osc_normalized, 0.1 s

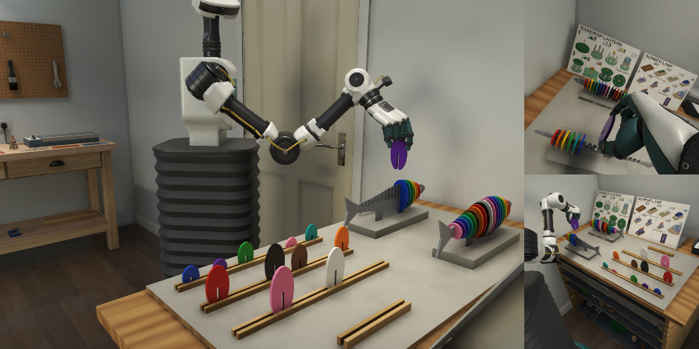R 607 -241 259, 23 16 -96, 63 -78 2, 32, tips 15 14 124, 15 77 126, 6 45 63, -10 42 56, -22 42 51. Base. Camera 351 -1474 439, -12 97 -22, 99 12 -1

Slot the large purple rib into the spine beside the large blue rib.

[0.011, 0.038, -0.108, 0.008, 0.009, 0.033, 0.65, 0.000, 0.000, 0.000, 0.000, 0.000, 0.000, 0.000, 0.000, 0.000, 0.000, 0.000, 0.000, 0.000, 0.000, 0.000, 0.000, 0.000, 0.000]
